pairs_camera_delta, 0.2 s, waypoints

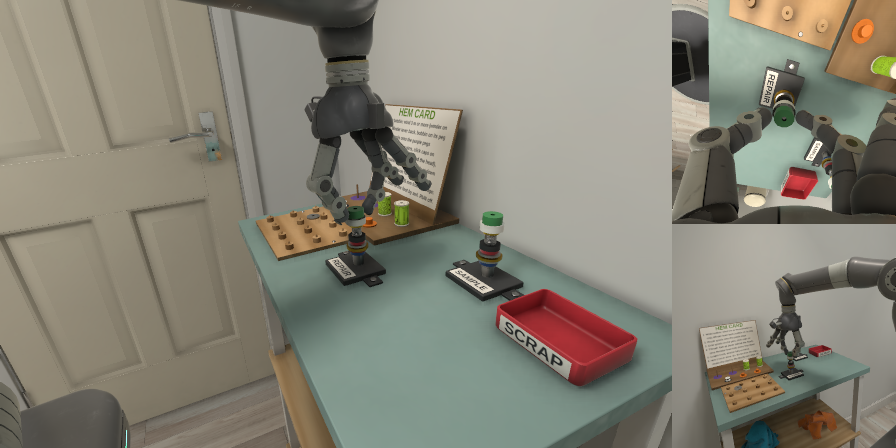R 29 -30 558, 7 92 38, 81 -28 52, 30, tips 0 -28 176, 30 122 159, 0 26 178, -30 124 157. Base. Camera 300, -8 -92 -38

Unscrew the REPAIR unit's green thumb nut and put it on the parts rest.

position x=+0 y=-1 z=+0 rotation rx=+1.8 ry=+21.6 rz=+8.9 grip=-1 thumb thumb_x=+0 thumb_y=+0 thumb_z=+0 index index_x=+0 index_y=+4 index_z=-4 middle middle_x=+0 middle_y=+0 middle_z=+0 ring ring_x=+0 ring_y=+0 ring_z=+0 | base forward=+0 left=+0 turn_left=+0.0
